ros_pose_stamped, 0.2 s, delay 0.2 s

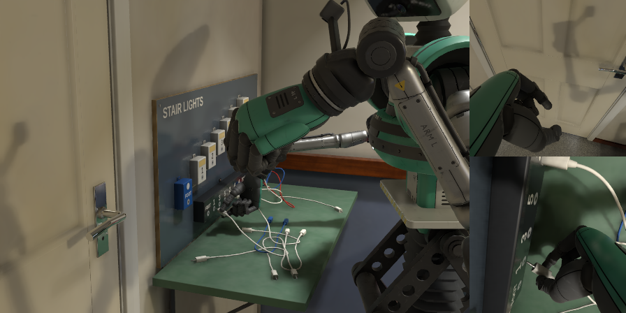R 447 -387 873, 67 59 -45, -16 -48 -86, 2, tips 15 35 124, 16 59 125, 6 45 65, -10 42 57, -22 41 52. L 338 422 1219, 15 -56 -81, -96 -27 1, 14, tips 15 -26 124, 15 -67 125, 6 -43 74, -10 -41 66, -21 -39 60. Base. Camera 317 1119 1389, 7 -97 -23, -100 -7 1
right_pose: {position: {x: 0.4472, y: -0.3871, z: 0.8728}, orientation: {x: -0.814, y: 0.248, z: -0.278, w: 0.446}}
right_gripper: {position: 0.0016}
right_thumb: {thumb_x: 0.0154, thumb_y: 0.0352, thumb_z: 0.1240}
right_index: {index_x: 0.0157, index_y: 0.0591, index_z: 0.1252}
right_middle: {middle_x: 0.0060, middle_y: 0.0446, middle_z: 0.0650}
right_ring: {ring_x: -0.0097, ring_y: 0.0422, ring_z: 0.0574}
right_little: {little_x: -0.0219, little_y: 0.0414, little_z: 0.0521}
left_pose: {position: {x: 0.3377, y: 0.4224, z: 1.2185}, orientation: {x: 0.760, y: -0.573, z: 0.242, w: 0.188}}
left_gripper: {position: 0.0143}
left_thumb: {thumb_x: 0.0147, thumb_y: -0.0261, thumb_z: 0.1242}
left_index: {index_x: 0.0150, index_y: -0.0672, index_z: 0.1254}
left_middle: {middle_x: 0.0060, middle_y: -0.0434, middle_z: 0.0744}
left_ring: {ring_x: -0.0096, ring_y: -0.0405, ring_z: 0.0662}
left_little: {little_x: -0.0214, little_y: -0.0391, little_z: 0.0597}
base: {forward: 0.0000, left: 0.0000, turn_left: 0.000}

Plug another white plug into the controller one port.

right_pose: {position: {x: 0.4536, y: -0.3905, z: 0.8743}, orientation: {x: -0.814, y: 0.249, z: -0.278, w: 0.446}}
right_gripper: {position: 0.0000}
right_thumb: {thumb_x: 0.0165, thumb_y: 0.0404, thumb_z: 0.1229}
right_index: {index_x: 0.0170, index_y: 0.0526, index_z: 0.1234}
right_middle: {middle_x: 0.0059, middle_y: 0.0446, middle_z: 0.0652}
right_ring: {ring_x: -0.0098, ring_y: 0.0422, ring_z: 0.0574}
right_little: {little_x: -0.0216, little_y: 0.0415, little_z: 0.0522}
left_pose: {position: {x: 0.3377, y: 0.4224, z: 1.2186}, orientation: {x: 0.760, y: -0.573, z: 0.242, w: 0.188}}
left_gripper: {position: 0.0145}
left_thumb: {thumb_x: 0.0144, thumb_y: -0.0267, thumb_z: 0.1245}
left_index: {index_x: 0.0147, index_y: -0.0677, index_z: 0.1255}
left_middle: {middle_x: 0.0058, middle_y: -0.0434, middle_z: 0.0744}
left_ring: {ring_x: -0.0097, ring_y: -0.0408, ring_z: 0.0663}
left_little: {little_x: -0.0211, little_y: -0.0391, little_z: 0.0590}
base: {forward: -0.0001, left: 0.0000, turn_left: 0.000}
